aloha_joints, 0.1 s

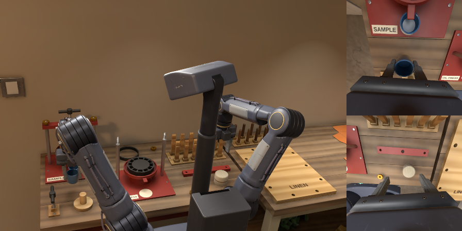R joints 0 -1 7 107 -20 77 4, 354 -252 157, 0 0 -100, 13 -99 0, 82. L joints 17 13 5 100 -23 64 -6, 416 346 76, 1 0 -100, -6 -100 0, 46. Torso joints 430. Base. Camera -809 387 988, 83 -30 -46, -30 -95 7
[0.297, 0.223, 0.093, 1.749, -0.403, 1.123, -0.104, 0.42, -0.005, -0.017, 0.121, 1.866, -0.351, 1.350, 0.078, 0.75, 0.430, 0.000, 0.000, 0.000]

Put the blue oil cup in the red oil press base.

[0.188, 0.140, 0.144, 1.838, -0.398, 1.177, 0.058, 0.36, 0.046, -0.027, 0.066, 1.993, -0.372, 1.209, -0.021, 0.75, 0.430, 0.000, 0.000, 0.000]
